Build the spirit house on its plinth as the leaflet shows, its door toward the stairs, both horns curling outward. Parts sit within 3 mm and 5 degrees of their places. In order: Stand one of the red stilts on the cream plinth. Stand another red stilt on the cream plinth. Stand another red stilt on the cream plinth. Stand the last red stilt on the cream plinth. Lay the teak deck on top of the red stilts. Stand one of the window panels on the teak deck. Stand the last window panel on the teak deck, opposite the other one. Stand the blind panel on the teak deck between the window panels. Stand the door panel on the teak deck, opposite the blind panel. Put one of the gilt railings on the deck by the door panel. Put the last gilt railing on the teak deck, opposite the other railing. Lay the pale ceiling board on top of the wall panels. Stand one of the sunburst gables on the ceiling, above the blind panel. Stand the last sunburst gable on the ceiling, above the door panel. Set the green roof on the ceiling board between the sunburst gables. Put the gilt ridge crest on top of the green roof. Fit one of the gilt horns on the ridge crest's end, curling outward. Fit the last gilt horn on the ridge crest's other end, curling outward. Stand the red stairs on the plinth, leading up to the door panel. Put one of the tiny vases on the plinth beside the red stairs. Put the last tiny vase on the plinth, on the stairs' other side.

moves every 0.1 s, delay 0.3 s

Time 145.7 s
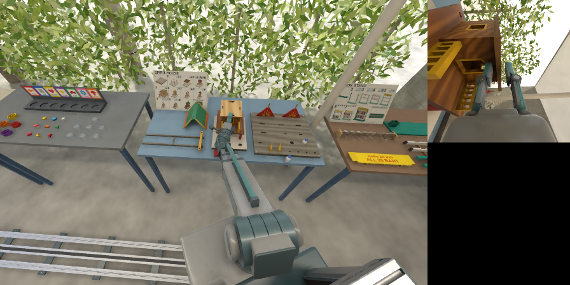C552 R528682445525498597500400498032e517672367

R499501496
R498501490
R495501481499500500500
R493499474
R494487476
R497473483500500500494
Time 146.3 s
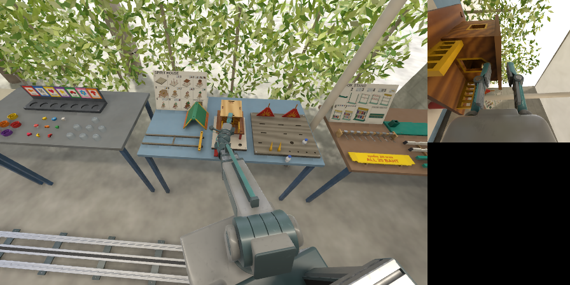C552 R527683443525498597500400498032e517672366

R504462496499504499500
R514461507497510498500
R528470520494520496500
R542483530490529495500
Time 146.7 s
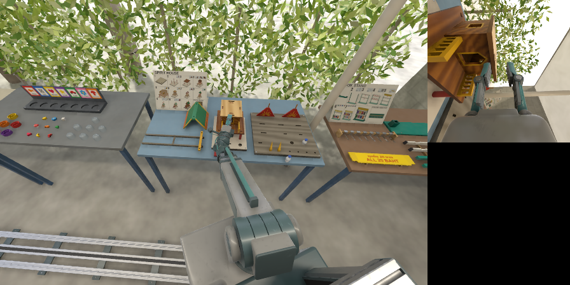C552 R526677436525499597500400499030e516669359

R552495537485535495500
R557501540480537496500
R559503541474535499500
R558504540469531504500
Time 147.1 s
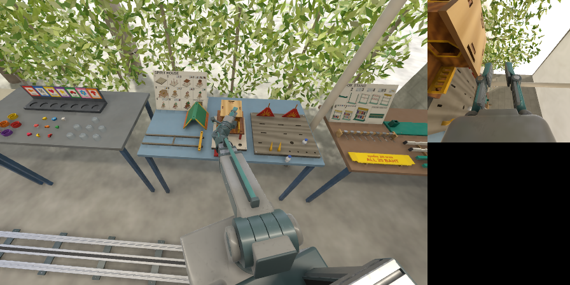C552 R536668442547504588496400507026e514658366

R557504540465526509500
R555504540463521513500
R553503539462513517500
R552503539463507521500
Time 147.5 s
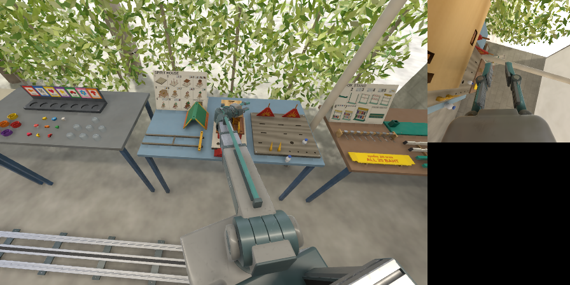C552 R555669456576527559504407537026e514650394

R550502537465500525500
R548502537467494528500
R546502536471488531500
R545502536475483532500
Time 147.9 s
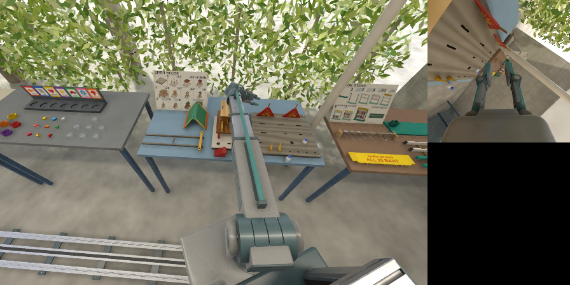C552 R572670471574561528528434570026e527635426

R543502535480479533500
R541503534484476533500
R537511531487476531500
R532523527490478528500
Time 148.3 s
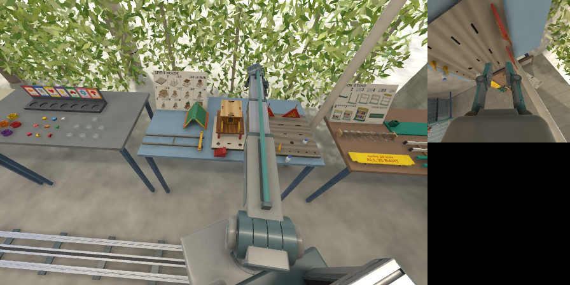C552 R589670481545589510534473590026e556621449

R523538520493483521500
R515546513496489514500
R507542506
R503531502499498503500
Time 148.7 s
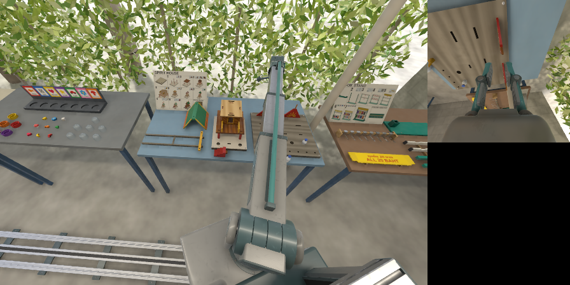C552 R601675492509600502514496599026e586618465

R501517500
R500508500
hold
hold
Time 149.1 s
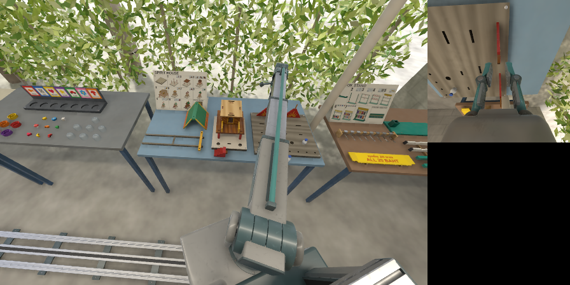C552 R602688496500600500507500600026e595630472

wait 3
R500507500
R500515500
R500524500
R500527500
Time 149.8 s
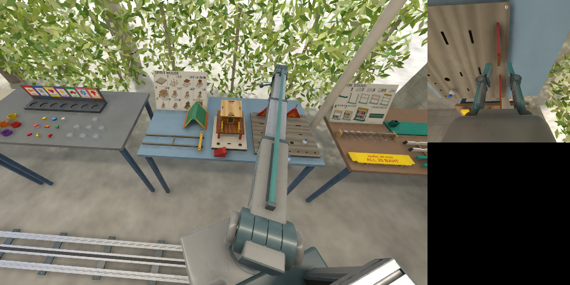C552 R604689494500600500507500600026e597631470

R500528500
R500527500
R500525500
R500524500
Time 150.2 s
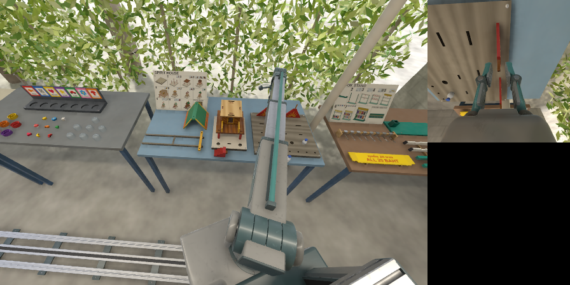C552 R604694494500600500507500600026e597637470

R500521500
R500516500
R500509500
R500505500500500500474
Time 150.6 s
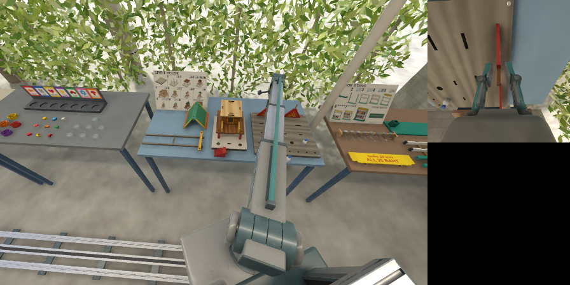C552 R604703494500600500507500600026e597645470

hold
hold
hold
hold
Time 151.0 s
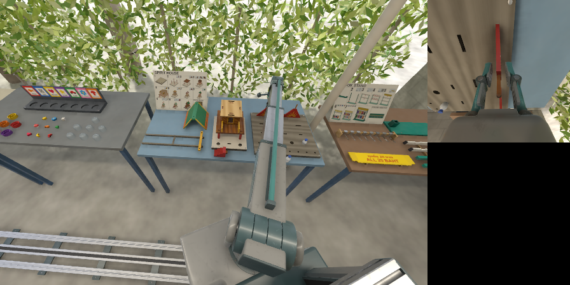C552 R604709494500600500507500600026e597649470

hold
hold
hold
R500499500
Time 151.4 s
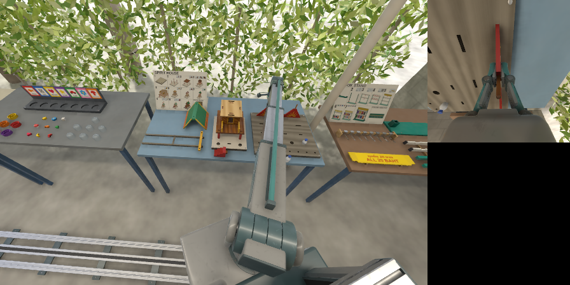C552 R604709494500600500507500600007e597649470

R500495500
R500489500
R500479500
R500468500
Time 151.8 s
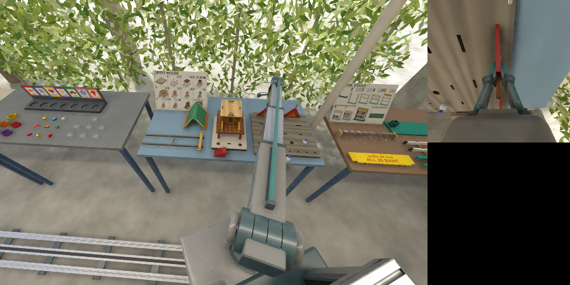C552 R604709494500600500507500600007e597649470

R500451500
R499438499
R495429498
R488426497
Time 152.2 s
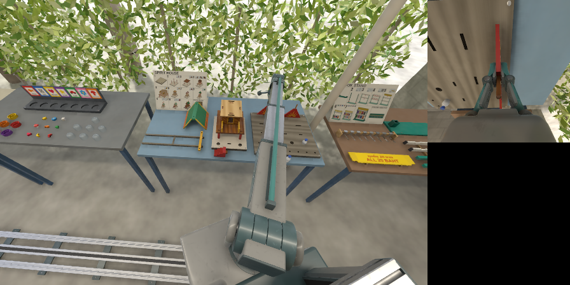C552 R604703494500600500507500600007e597644470

R472432496
R457441493
R441456491
R432469489
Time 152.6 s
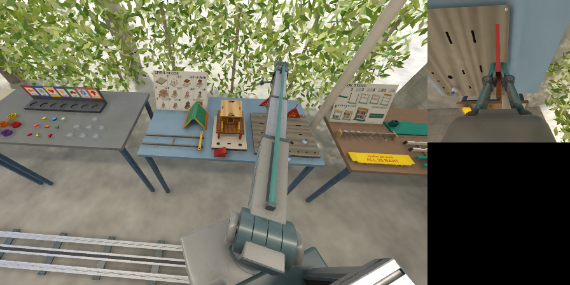C552 R603681493500600500507500600007e595624470

R427479488
R424484488
R423485488
R423485488
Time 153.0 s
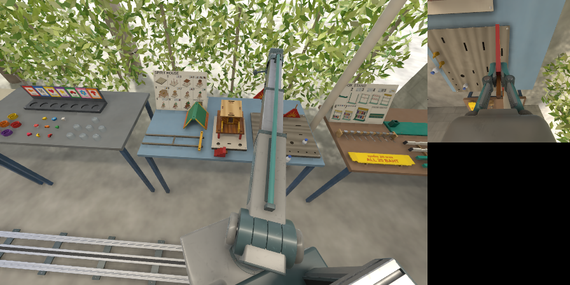C552 R586664491500600500507500600007e580609467

R424485488
R427486488
R435488489
R446492491
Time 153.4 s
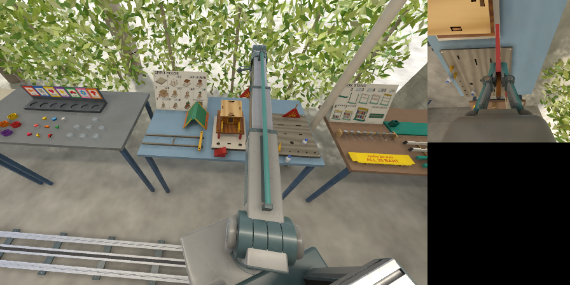C552 R560658487500600500507500600007e557604462

R464502494
R480513497
R492518499
R497517500
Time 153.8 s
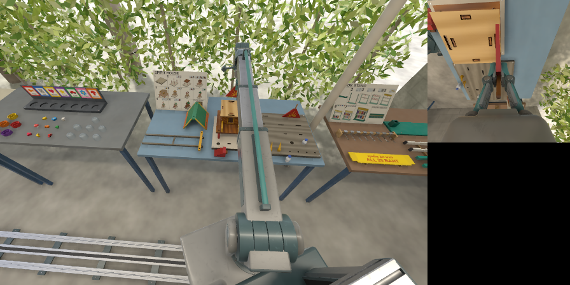C552 R537654483501600500507500600007e537600458

R499511500
hold
hold
hold
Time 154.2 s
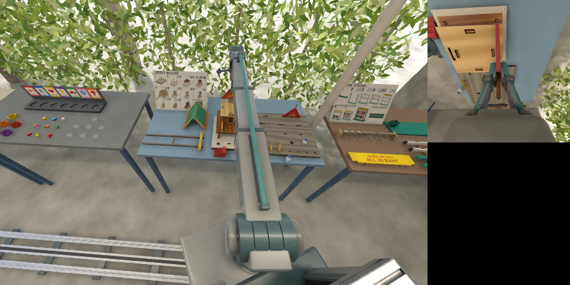C552 R530658484500600500507500600007e530604459

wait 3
R500501500
R501502500
R501504500
R501505500
R500505500
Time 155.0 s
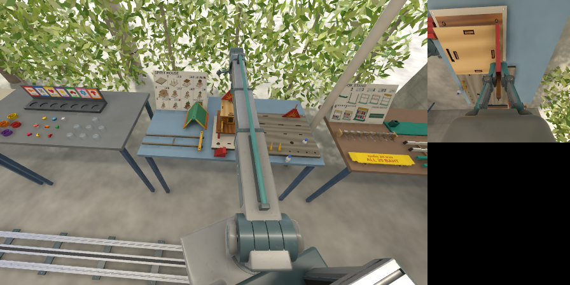C552 R532660482500600500507500600007e532606457

R500505500
R500505500
R500506500
hold
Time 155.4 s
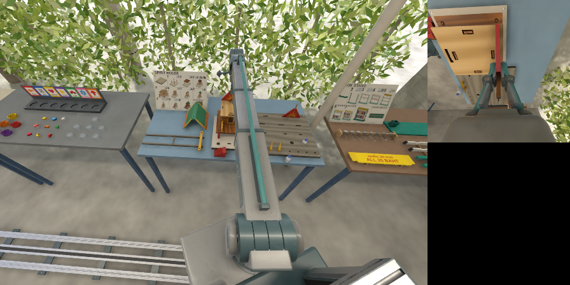C552 R532662482500600500507500600007e532607457

R500503500
hold
hold
R500501500500500500515
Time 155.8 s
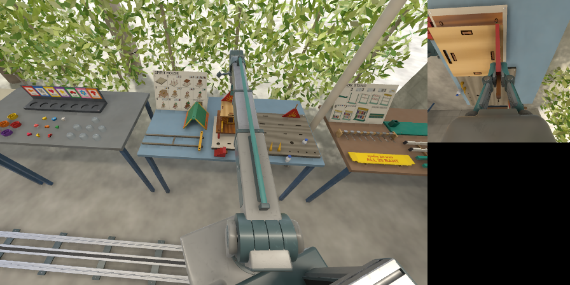C552 R532663482500600500507500600007e532609457

hold
hold
hold
hold
hold
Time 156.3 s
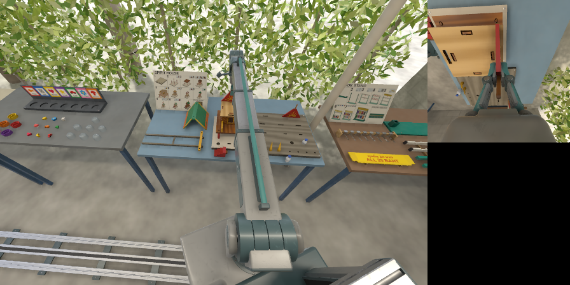C552 R532664482500600500507500600010e532609457

R500496500
R500489500
R500476500
R500461500
R502454500500500500504
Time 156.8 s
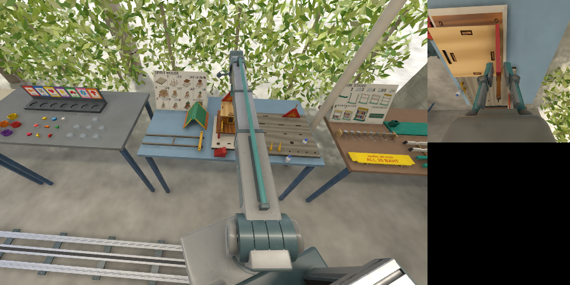C552 R532664482500600500507500600022e532609457

R505454500
R516468501
R531487502
R548507504
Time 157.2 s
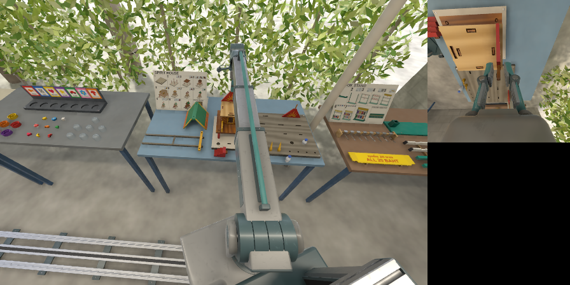C552 R532653482500600500507500600022e532599457

R562520505
R570526505
R574528505
R575529505
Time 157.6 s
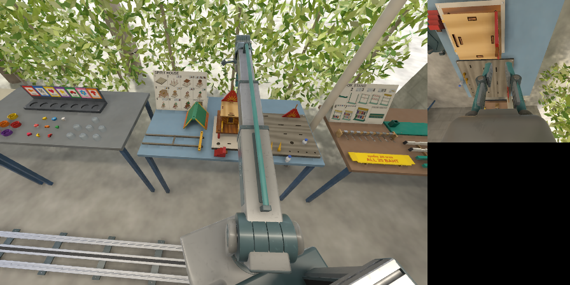C552 R541646483500600500507500600026e540593458

R576529505
R576529505
R575529505
R575529505
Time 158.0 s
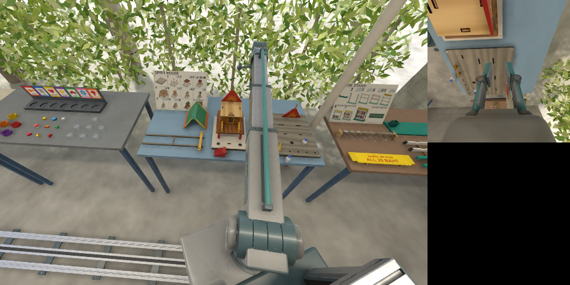C552 R565655485500600500507500600026e561601460

R575528505
R575529505
R575529505
R575529505
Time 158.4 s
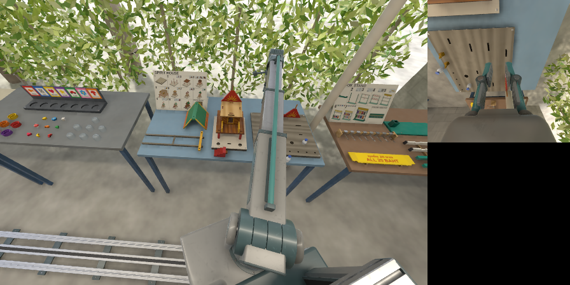C552 R587664486500600500507500600026e584610462

R575529505
R575528505
R574528505
R568526505
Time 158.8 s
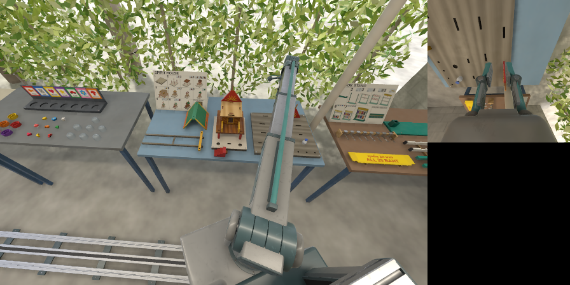C552 R613673488500600500507500600026e607618465

R559523504
R545516503
R530511501
R518507501
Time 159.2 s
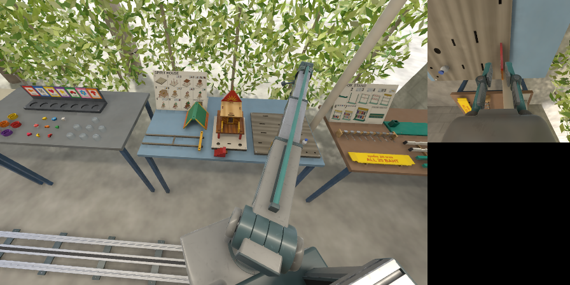C552 R641684490500600500507500600026e630627467

hold
hold
hold
hold
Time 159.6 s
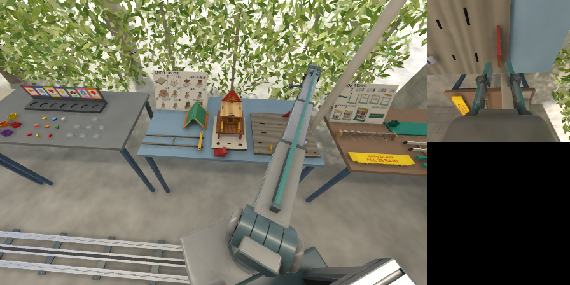C552 R653689490500600500507500600026e641631468

hold
R500500500
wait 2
R500507500
R500515500
R501523500
R501527500
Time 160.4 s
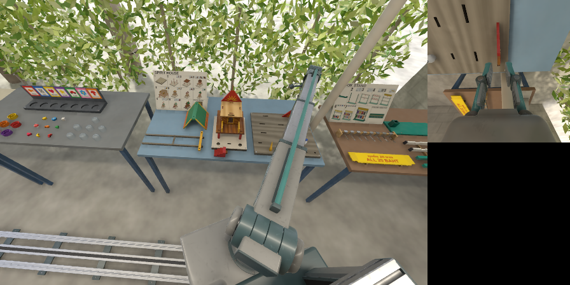C552 R654689490500600500507500600026e642631469

R501527500
R500527500
R500526500
R500524500
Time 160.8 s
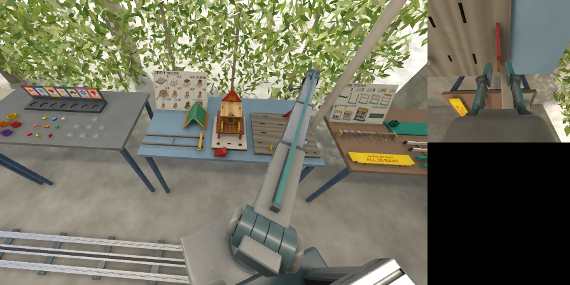C552 R654695490500600500507500600026e642637469

R500521500
R500516500
R500510500
R500504500500500500474
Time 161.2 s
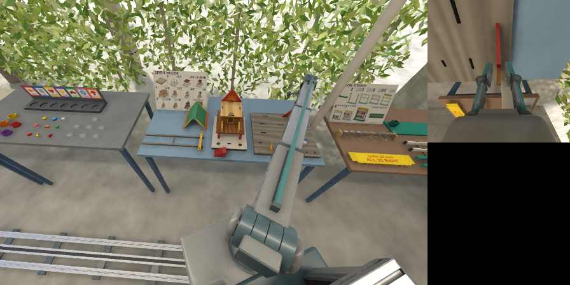C552 R654703490500600500507500600026e642645469

hold
hold
R500500500
hold
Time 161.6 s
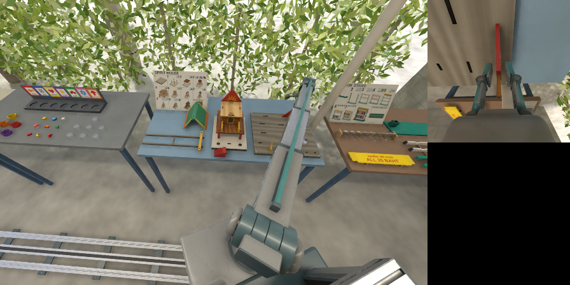C552 R654709490500600500507500600026e642649469

hold
hold
R500495500
R500488500
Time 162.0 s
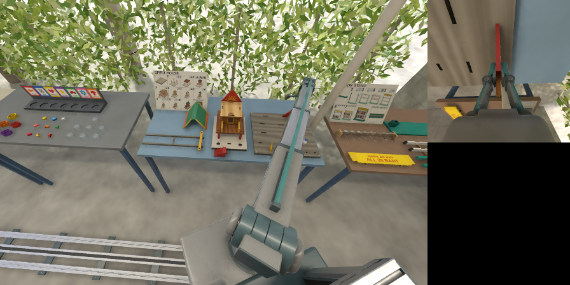C552 R654709490500600500507500600007e643649469

R500476500
R500463500
R499446500
R495433498
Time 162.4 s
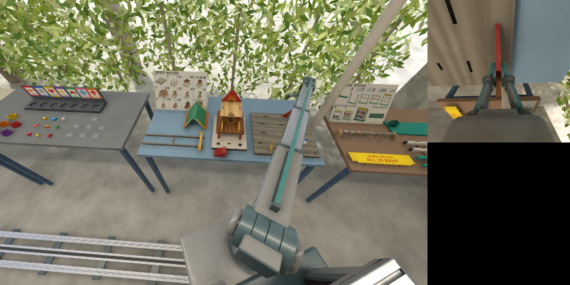C552 R652708493500600500507500600007e641648471

R482428494
R467433488
R448450482
R435466477500500500500
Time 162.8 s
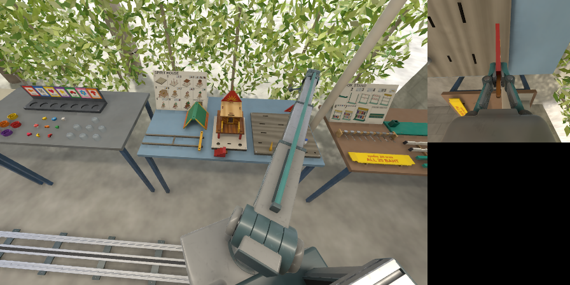C552 R652692492500600500507500600007e640634470

R426478474
R423484473
R422486473
R422487473
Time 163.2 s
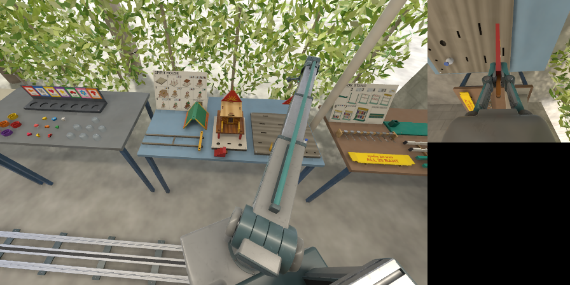C552 R643674486500600500507500600007e628616463

R422486473
R422486473
R422487473
R422487473
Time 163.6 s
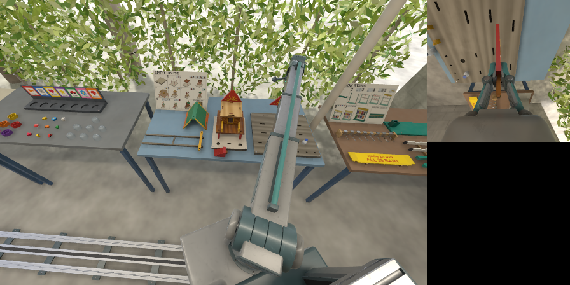C552 R617668477500600500507500600007e604612453

R422487473
R422486473
R422486472
R422487473
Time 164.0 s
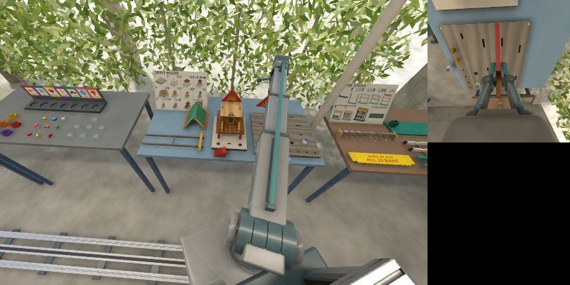C552 R587663467501600500507500600007e580608443

R422487473
R424487473
R430488475
R440491479500501501500
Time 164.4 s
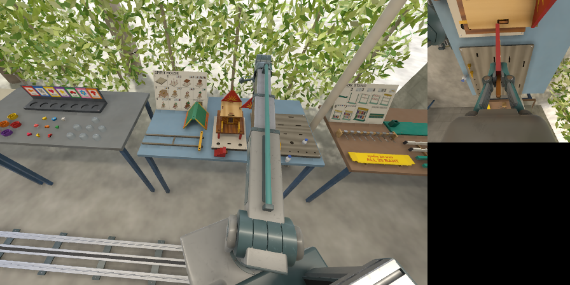C552 R560658458501600500507500600007e557604433

R458502485
R475512491
R488518496
R496517499
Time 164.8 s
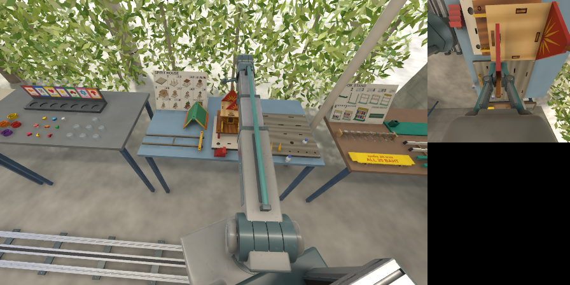C552 R536654450501600500507500600007e536601425

R499512500
hold
hold
hold
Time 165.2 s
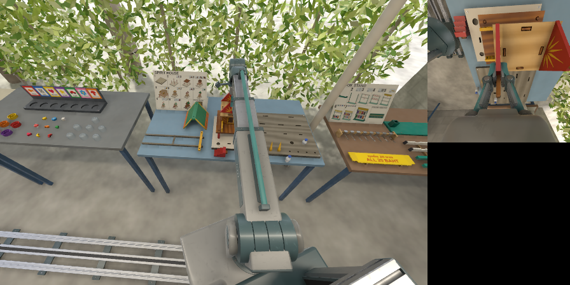C552 R530659447500600500508500600007e530605422

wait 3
R500501500
R500502501499500500500
R501504501
R501505501
R501506500
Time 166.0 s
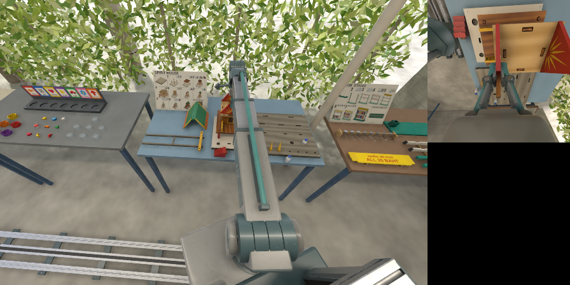C552 R530660447500600500508500600007e530606422

R500506500
R500506500
R500505500
R500504500
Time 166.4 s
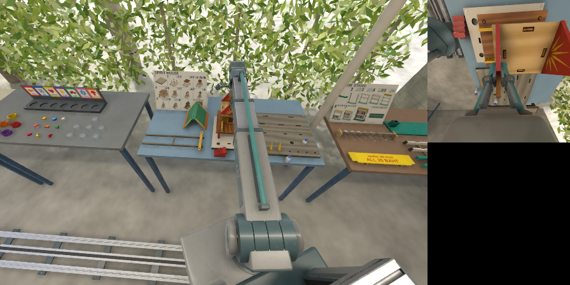C552 R530662447500600499508501600007e530607423

hold
hold
R500502500500500500515
hold
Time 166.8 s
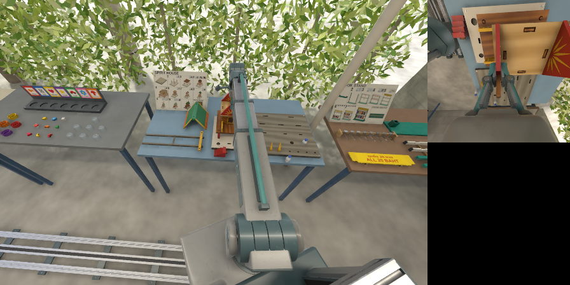C552 R530664448500600499508501600007e530609423

hold
hold
hold
hold
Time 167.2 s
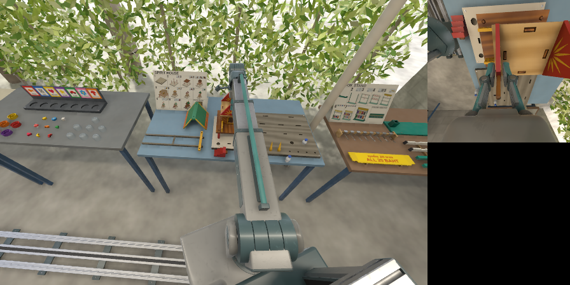C552 R530664448500600499508500600021e530609423

R500495500
R500488500
R500475500
R500461500
R498454501500501500522
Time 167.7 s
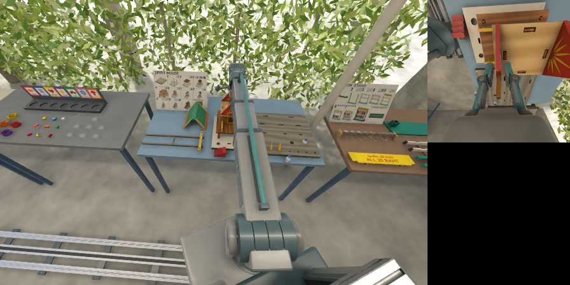C552 R530663447500600500508500600022e530609423

R496456502500503500500
R488472507500508500500
R477495514500515500500
R465518521500524500500
